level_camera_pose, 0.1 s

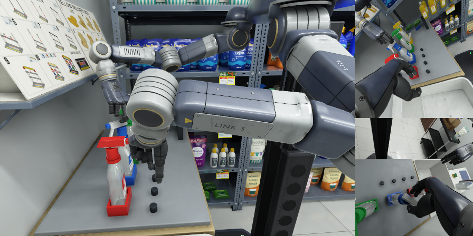R -220 253 680, -19 97 18, 71 26 -66, 30, tips 15 24 124, 24 69 125, 6 69 126, -10 41 66, -21 39 59. L -53 281 382, 0 100 0, 30 0 -96, 38, tips 15 -20 124, 23 -73 125, 6 -73 125, -10 -41 66, -21 -39 60. Base. Camera 563, 0 36 93, 100 1 0
R445563420481597518571526434030t500500500i500500500m500500500r500500500l500500500 L487570345500600500530500404038t500500500i500500500m500500500r500500500l500500500 B500500500

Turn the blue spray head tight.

R445567420480596520568528433022t500504500i500495500m500494500r500500499 L487570346500600500530500404038t500499500
